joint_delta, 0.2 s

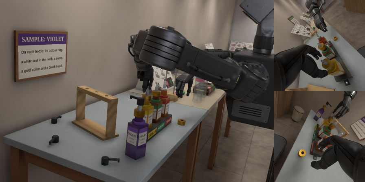R joints 104 79 -104 138 101 -52 -15, 356 -181 936, 0 0 -100, 34 94 0, 46, tips 13 10 104, 20 69 105, 6 69 105, -9 34 56, -18 33 50. L joints 118 54 -110 117 121 -51 -25, 431 105 1004, 0 0 -100, -18 98 0, 46, tips 13 -10 105, 20 -69 106, 5 -69 106, -8 -34 55, -18 -33 49. Torso joints 646. Base. Camera 14 1080 1249, 41 -88 -24, -89 -44 9

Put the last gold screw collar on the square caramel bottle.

R427447452498435571453501t500500500i500500500m500500500r500500500l500500500 L544535493465518458512501t500501500i500500500m500500500r500500500l500500500 B500500500
